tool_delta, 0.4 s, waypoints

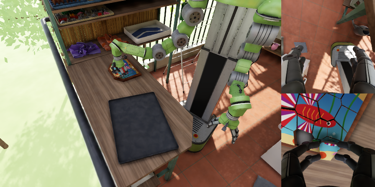R -173 830 1027, 1 100 -1, 77 -1 -64, 40, tips 19 -27 131, 18 29 131, -18 24 131, -18 -27 131. L 463 833 500, 0 100 0, -73 0 68, 126, tips 18 74 147, 18 -74 147, -18 -74 147, -18 74 147. Base. Camera 872, -1 72 70, 100 1 0

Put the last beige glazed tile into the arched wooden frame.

R519435506501500522485t500508497i500485494m500488494r500515494 L500500500500500500500 B500500500
